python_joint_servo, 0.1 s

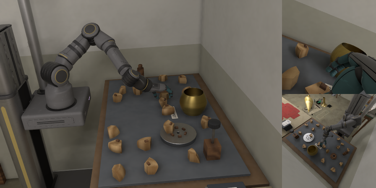R joints 135 -55 112 117 129 59 -77, 562 -11 70, 26 41 -88, 96 -19 20, 51, tips 13 7 105, 18 70 106, 3 71 105. Torso joints 460. Base. Camera 426 -1177 694, 2 89 -46, 100 -5 -5
arm.servo_j([2.359, -0.964, 1.951, 2.041, 2.254, 1.031, -1.340])
arm.gripper.move(0.051)
arm.move_thumb(0.013, 0.007, 0.105)
arm.move_index(0.018, 0.070, 0.106)
arm.move_middle(0.003, 0.071, 0.105)
torso.move(0.460)
base.move(0.000, 0.000, 0.000)

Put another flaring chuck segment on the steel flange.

arm.servo_j([2.364, -0.976, 1.964, 2.041, 2.272, 1.033, -1.350])
arm.move_thumb(0.013, 0.008, 0.105)
